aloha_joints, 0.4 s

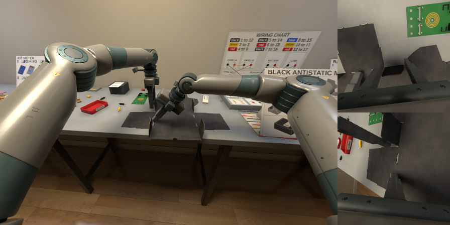R joints 104 25 -95 100 102 -51 80, 629 73 18, 17 58 -79, -3 -80 -60, 0. L joints 116 6 -125 49 -51 86 -60, 764 99 40, 0 1 -100, 100 -4 0, 68. Torso joints 467. Base. Head 0 32. Camera 145 0 364, 85 0 -53, 0 -100 0
[2.024, 0.110, -2.173, 0.847, -0.883, 1.510, -1.039, 0.53, 1.822, 0.441, -1.666, 1.753, 1.786, -0.890, 1.388, 0.00, 0.467, 0.000, 0.000, 0.000, 0.001, 0.557]

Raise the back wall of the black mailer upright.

[2.028, 0.089, -2.163, 0.855, -0.880, 1.510, -1.010, 0.53, 1.818, 0.438, -1.669, 1.751, 1.785, -0.892, 1.387, 0.00, 0.466, 0.000, 0.000, 0.000, 0.001, 0.557]
